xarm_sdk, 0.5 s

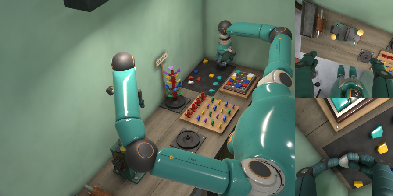R 310 -705 35, -2 -6 -100, 67 74 -5, 18, tips 0 -19 130, 12 14 131, -12 17 131. L 501 79 308, 0 0 -100, 0 -100 0, 126, tips 0 75 145, 12 -74 147, -12 -74 147. Base. Camera 78 821 1080, 34 -70 -63, -93 -34 -13
right.set_servo_cartesian([309.8, -705.5, 35.1, -176.9, 1.4, 138.0])
right.set_gripper_position(120)
right.move_thumb(0.0, -19.3, 130.1)
right.move_index(11.5, 14.5, 131.0)
right.move_middle(-11.5, 16.8, 131.1)
left.set_servo_cartesian([501.1, 78.6, 307.5, 179.9, 0.2, 0.2])
left.set_gripper_position(850)
left.move_thumb(0.0, 75.1, 145.4)
left.move_index(11.5, -74.0, 146.6)
left.move_middle(-11.5, -74.0, 146.5)
base.move(0.0, 0.0, 0.0)

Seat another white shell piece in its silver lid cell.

right.set_servo_cartesian([269.7, -654.8, 68.2, -180.0, -0.8, 192.3])
right.set_gripper_position(22)
right.move_thumb(0.0, -12.7, 126.8)
right.move_index(11.5, 9.3, 128.7)
right.move_middle(-11.5, 11.6, 128.9)
left.set_servo_cartesian([500.9, 78.6, 307.6, 179.9, 0.1, 0.2])
base.move(-0.1, 0.1, 0.0)
